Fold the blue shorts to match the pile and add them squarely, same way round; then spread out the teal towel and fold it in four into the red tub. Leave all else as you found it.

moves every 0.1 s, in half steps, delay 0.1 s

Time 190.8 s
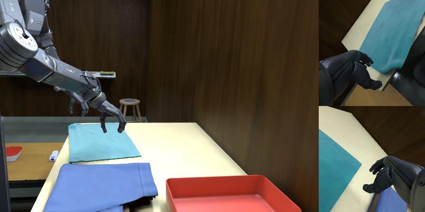C513 R459581489501600500595499530040t513514604i518566605m503565605r489566602l477567592e409507418 L395596597490599501401490514052t513492604i518428605m504427605r490427602l476426592e337498635

R536484498500506500500 L597476514499488493500t500501500i500501500m500502500
R526488499 L574484509
R514492498
R504496499500502500500 L514496501
hold
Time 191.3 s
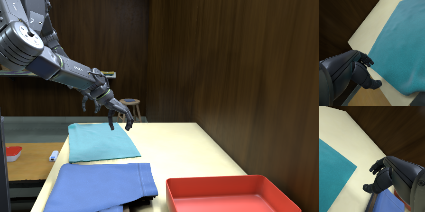C513 R465579489501600500596499527040t513514604i518566605m503565605r489566602l477567592e411507419 L410593599493600500401493508050t513492604i517429605m504429605r490429602l476427592e342500635

hold
hold
R514518519 L527500506500490500500t500499500i500501500m500501500r500501500l500501500
R528536539498498501500 L552504511500480500500t500498500i500502500m500502500r500502500l500502500
R539550554e535534568 L573506516502472499500t500494500i500503500m500501500
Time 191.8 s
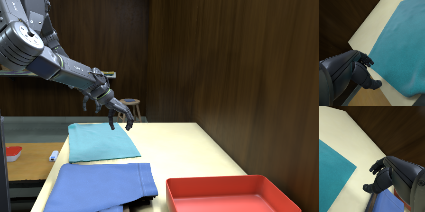C513 R466580490500600500596500527040t513514604i518566605m503565605r489566602l477567592e412509422 L412593600493600500400493505049t513492604i517430605m504430605r490429602l476428592e343502634

R543554558498496501500 L575510517500470497500t500498500m500502500r500502500
R540552555 L573512516500470497500t500495500i500503500r500502500l500501500
R535552549500496500500 L566516515500470497500t501490499i500506500m500504500r500502500l500502500
R528550542500496500500 L559518513500470497500t500499500i500501500m500501500r500502500
R524550537 L553520512502470499500m500502500l500502500
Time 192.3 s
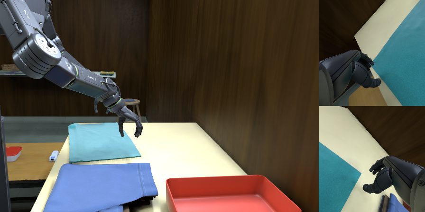C513 R474591501499600499596501529040t513514604i518566605m503565605r489566602l477567592e418515436 L426595603494600499401494485037t513483604i517435605m504433605r490432602l476431592e349511629

R522548531501498502500 L549522511502474499500t499505501i500498500
R518546527500498503500 L545526509502480499500i501500500r500501500
R515544524 L539530508502484496500i500501500
R511544519498498501500 L535534507502484496500t500499500r500501500l500501500e532530467
R507542518 L528538505502484496500t500499500m500501500r500501500e531530465
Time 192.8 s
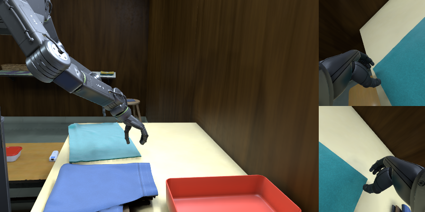C513 R479600507497600499595503531040t513514604i518566605m503565605r489566602l477567592e420519447 L436601606495600498405495470041t512487605i518434605m504434605r490433602l476432592e355518622

R503538513500498500500 L524540503502486499500e529528464
R501528507500498500500 L515530502502490499500
L508516501
hold
R499500498
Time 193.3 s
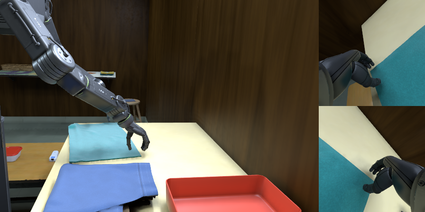C513 R480607509497600499595503532040t513514604i518566605m503565605r489566602l477567592e420520452 L440607606496600499407496463039t513486605i518435605m504435605r490434602l476433592e358522617

hold
hold
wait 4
R499504498 L500502500
R499510498 L500508500
R497516500 L501514502
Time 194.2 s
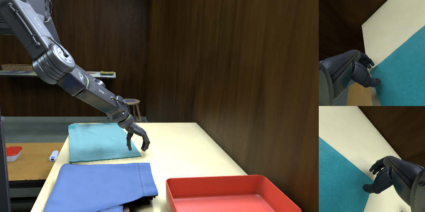C513 R480607509497600499595503532040t513514604i518566605m503565605r489566602l477567592e420520453 L440607606497600499407496463039t513486605i518435605m504435605r490434602l476433592e359522616

R497518500 L501518502
R497518500 L501518502502500499500
R499518498500500497500 L503516500
L502512499
Rt500502500i500497500m500498500r500498500l500498500 Lt500498500i500502500m500502500r500502500l500502500
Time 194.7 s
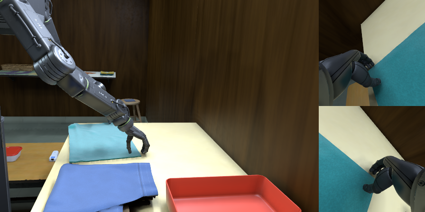C513 R480611509497600499595503532040t513513604i518566605m503565605r489566602l477567592e419521456 L441611607497600499407497463039t513486605i518435605m504435605r490434602l476433592e360524614

R497502497500500500500t500507500r500494500l500494500 L499502498500500500500t501490499i500505500r500506500l500506500
R497502497500500503500t500502500i500498500m500498500r500498500l500499500 L496502498498500501500t502479496i500510499m500505499
R497502497t501506500i500497500m500498500r500495500l500495500 Lt503466489i500517496m500509498r500505500l501505500
R497502497t501517496i500491498m500495499r500495500l500496500 L496502498t504465484i499520494m500512497r500505500l501504500
R495502497498500501500t500504500i500496500m500496500r500497500l500497500 L496500498498500501500t502479491i500514496m500510498r500506500l500506500
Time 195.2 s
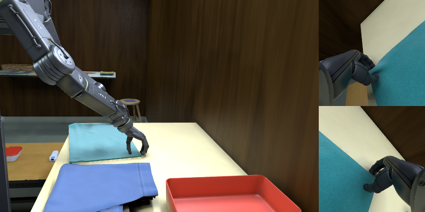C513 R479611509497600499595504532034t512516605i518562605m504563605r489561602l477563592e419521456 L440611607497600499407496463007t514464600i518447604m504442604r490440602l477439592e360524614

Rt501515497i500492499m500495499r500496500l500496500 L495498497t500494498i500508498m500505499r500506500l500506500
R495500497498500501500t503525490i499486496m500492497r500496500l500496500 L495498497500500503500t500499501i500506499m500502501r500505500l500506500
R493500495t505534483i499480493m500489496r500495500l500495500 L495498497t499501501i500505499r500504500
R495500497500500503500t504527485i499484494m500490497r500495500l500495500 L495498497t499504502i500504499m500501500r500502500l500501500
R495498497t503519490i500486495m500493499r500496500l500495500 L495498497500500503500t498513505i500497501m500500501r500499500l500498500
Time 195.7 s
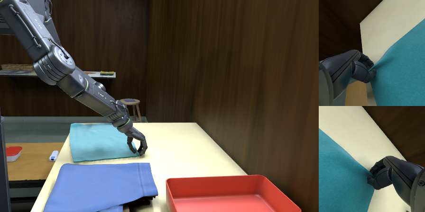C513 R478611509496600498595505532000t514539599i517551603m504552602r489554602l477556592e419521456 L440611606495600498407495463003t515462600i518447604m504446604r490448602l477447592e360523615

R496498498500500503500t503517491r500496500l500495500 L493500498t498507503i500499500r500501500l500501500
R495498497t503518490i500484494m500494499r500496500 Lt499497500i500503500m500501500
R495498497500500503500t502517491i499484495r500496500l500497500 L493500498498500504500t502482493i499511497m500505498r500503500l500503500
R493498498498500504500t502518490i499483494m500494498l500497500 Lt503473485i499516494m500509496
R494498500498500504500t502519489m501494498r500497500 L496500498498500504500t504471482i499518492m500510496r500502500l500502500
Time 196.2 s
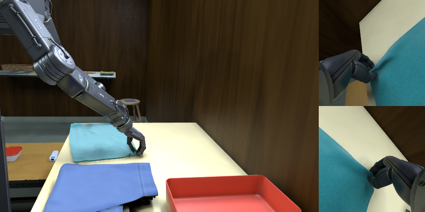C513 R478611508494600498595507532000t514539600i518551604m503549603r489548602l477550592e419521455 L439611606493600498407493463003t514464602i517449604m504448604r490450602l477448592e360523615

R496500498498500504500t503523487i499481492m501492498l500497500 L497500497498500504500t504472482r500502500
R496500498498500504500t503524485i497480491m501492497r500498500 L496498498498500504500i500518492m501509497
R496500498498500504500t502524485 L496498498498500504500t505472481i501519492l500501500
Rt502523486i496480492r500498500l500498500 Lt505472481m501510496r500502500l500502500
Rt500520488i495482493m500493497 Li501520492
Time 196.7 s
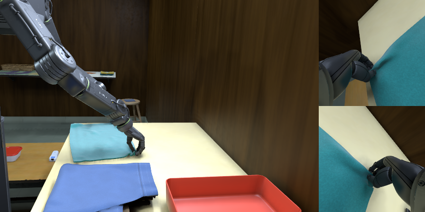C513 R477611508491600497594510532000t517540600i522550605m504547604r489546602l477547592e420520455 L438611606491600496408490463000t513462601i516449604m504450604r490451603l477450592e361523616

Rt500518490i494483494m500494498 Lt505472482
Rt501522487i495481492m500493497r500498500l500499500
Rt504526483i500477489m501492496 Lt505471481i502521491m500510496r500502499l500501500
R502502496t504527482i502476489l500499500 L500500500
R500502497t504528482
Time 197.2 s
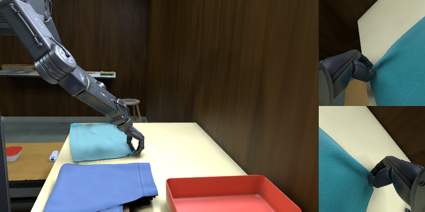C513 R477611508491599497594510532000t515540601i515551606m503546603r489543602l477545592e420520455 L438611606490599496408490463000t514461601i515448605m504450604r490453602l477452592e361522616

Ri500475488m500492496 Lr500501500
Lt504471480
Rt502527481m500491496l500499500
Rr500499500
Rt502528481i499474488
